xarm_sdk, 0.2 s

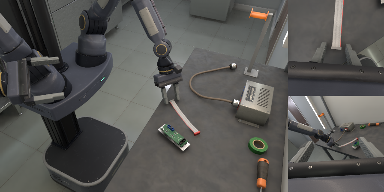R 311 -295 1163, 70 71 -9, 65 -69 -33, 110. L 538 60 868, 35 -27 -89, -62 -79 -1, 45. Camera 761 -645 1576, -33 65 -69, 89 45 0
right.set_servo_cartesian([310.8, -295.1, 1162.8, -105.7, -69.8, -30.1])
right.set_gripper_position(850)
left.set_servo_cartesian([538.3, 60.4, 867.7, -179.6, -26.6, -38.4])
left.set_gripper_position(349)

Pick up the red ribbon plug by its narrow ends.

right.set_servo_cartesian([328.1, -286.1, 1148.3, -116.0, -69.6, -21.3])
right.set_gripper_position(561)
left.set_servo_cartesian([541.8, 57.9, 880.7, -179.6, -26.6, -38.4])
